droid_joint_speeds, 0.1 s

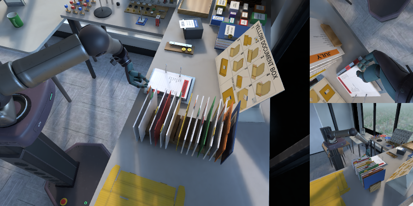R joints -32 82 40 76 83 -79 111, 495 326 50, 93 -27 -24, -32 -34 -88, 10, tips 17 35 124, 22 62 126, 6 58 124, -9 41 59, -21 38 55. Torso joints 891. Base. Camera 589 -329 882, -4 54 -84, 100 5 -2

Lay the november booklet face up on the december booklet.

[-0.01, 0.01, 0.00, 0.01, 0.00, -0.01, 0.02, 0.86, 0.000, 0.000, 0.000, 0.000, 0.000, 0.000, 0.000, 0.000, 0.000, 0.000, -0.010, 0.005, 0.000, 0.000, 0.000, 0.000, 0.000, 0.000, 0.00]
